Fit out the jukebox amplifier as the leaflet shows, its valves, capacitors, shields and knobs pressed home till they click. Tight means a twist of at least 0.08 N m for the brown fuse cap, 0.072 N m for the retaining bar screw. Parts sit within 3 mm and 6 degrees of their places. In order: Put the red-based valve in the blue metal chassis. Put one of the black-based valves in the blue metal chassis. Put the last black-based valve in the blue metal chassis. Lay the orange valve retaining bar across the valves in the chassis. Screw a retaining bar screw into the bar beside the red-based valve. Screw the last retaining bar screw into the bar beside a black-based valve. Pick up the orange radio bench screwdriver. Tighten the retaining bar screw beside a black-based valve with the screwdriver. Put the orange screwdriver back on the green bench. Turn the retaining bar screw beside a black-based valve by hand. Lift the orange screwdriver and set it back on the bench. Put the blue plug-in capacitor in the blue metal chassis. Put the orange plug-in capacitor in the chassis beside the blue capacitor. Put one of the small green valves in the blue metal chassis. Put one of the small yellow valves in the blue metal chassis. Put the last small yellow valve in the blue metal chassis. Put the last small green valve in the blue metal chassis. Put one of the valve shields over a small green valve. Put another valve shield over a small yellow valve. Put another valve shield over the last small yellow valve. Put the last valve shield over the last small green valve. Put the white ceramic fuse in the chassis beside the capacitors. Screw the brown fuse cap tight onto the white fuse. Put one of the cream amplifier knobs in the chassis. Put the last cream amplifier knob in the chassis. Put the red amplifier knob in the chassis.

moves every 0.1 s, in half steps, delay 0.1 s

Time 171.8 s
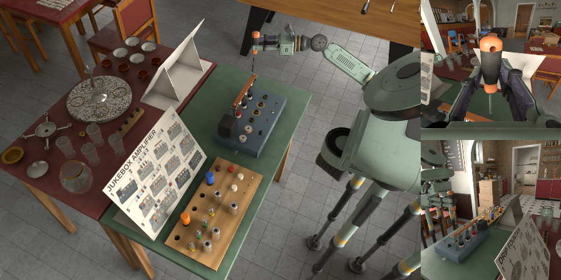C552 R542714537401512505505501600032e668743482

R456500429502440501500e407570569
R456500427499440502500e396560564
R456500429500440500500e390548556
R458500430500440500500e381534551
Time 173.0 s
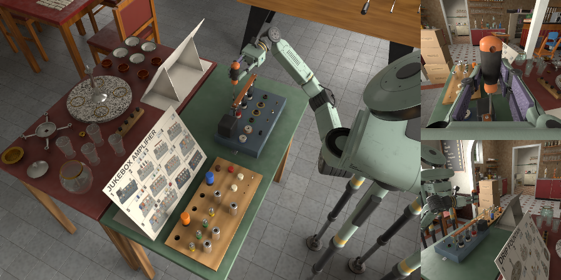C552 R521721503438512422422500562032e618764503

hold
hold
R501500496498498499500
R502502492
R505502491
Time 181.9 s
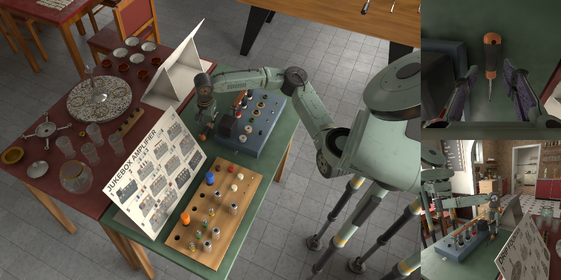C552 R491779494501600506404500528046e580726500

R530424527498404499500e532480505
R540422536498396499500e538484507
R548424543499392498475e544484506
R555432549499394498500e545482504
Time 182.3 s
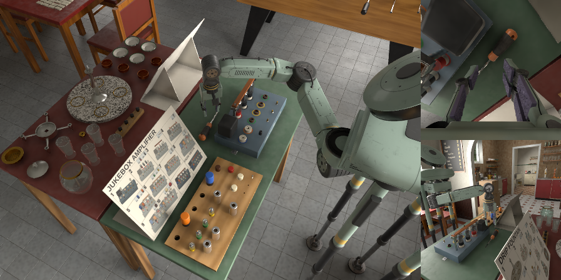C552 R498762501497600504409499458046e589722501

R556442551499394498500e550470500
R556462551501394498500e548482501
R556476551501394498500e543496504
R556492551499394498500e543494502
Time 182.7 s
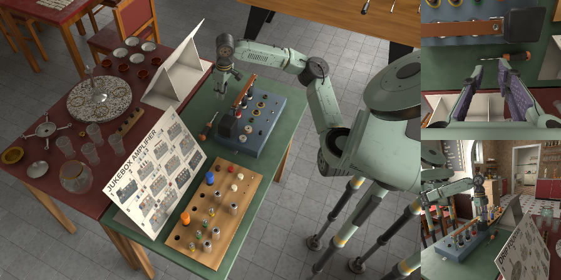C552 R511751512496600501468500405021e599719501

R556498551501394498500e543500502
R557500549502396499500e544498500
R558502552501394498500e540496499
R556500551501394498500e534498499
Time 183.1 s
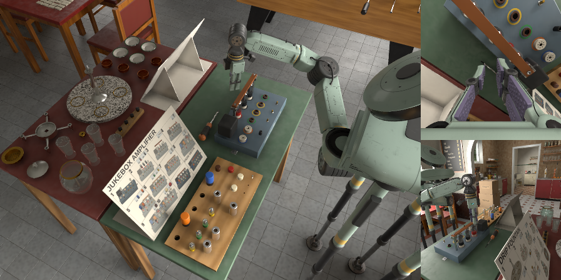C552 R523750523497600499546500411021e609718502

R556500551502394499500e535492495
R557500549502396499500e532496497
R557500549502392499500e529508500
R549502545502394501500e526496497
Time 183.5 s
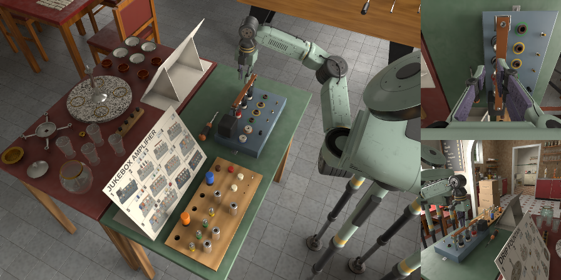C552 R536750534499600498596500471021e616718501

R544500542502394501500e524492494
R536498533502392501500e517502499
R526500524502400501500e510512503
R518502516502418499500e508512502
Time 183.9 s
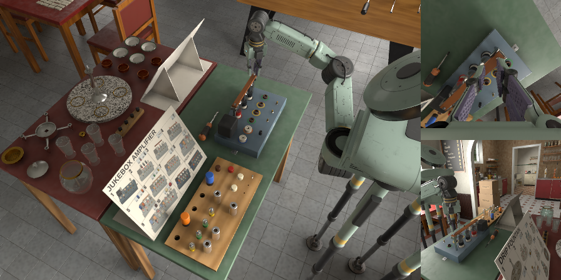C552 R545750542500600499587501548021e620718501

R512500510502446501500e506508502
R505500504500472500500
R501500502500490500500
hold
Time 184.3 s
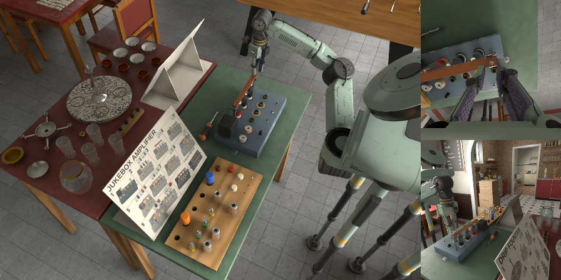C552 R547750544500600499566500575021e620719501

hold
R500514500
R501526498
R500526500
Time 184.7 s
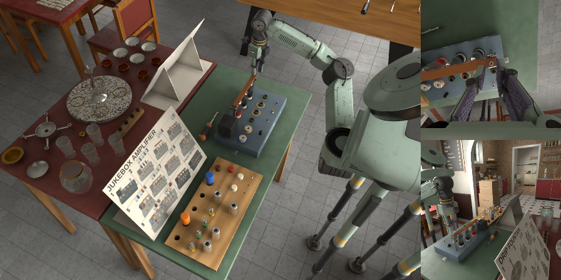C552 R547752544500600500565500576021e621721501

R500518500
hold
hold
R500500500500500500479
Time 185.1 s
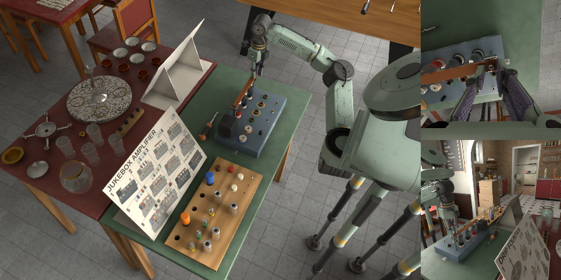C552 R547756544500600500565500576021e622723502

hold
hold
hold
hold
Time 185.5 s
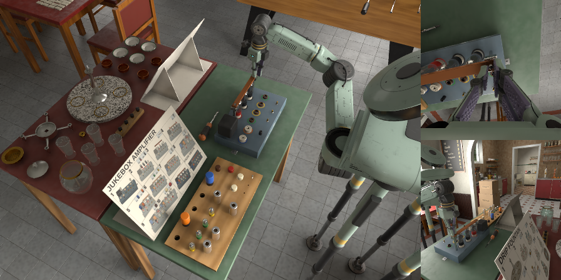C552 R547756544500600500566500576008e622723502

hold
hold
hold
hold
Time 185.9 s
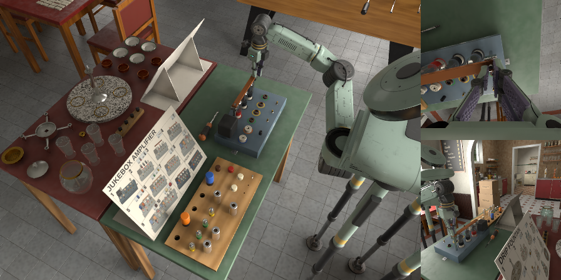C552 R547756544500600500565500576008e622723502

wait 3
R499498498
hold
hold
R497498497500550500500e501488496
R493498494500598500500
R493498496500616500500e497486497
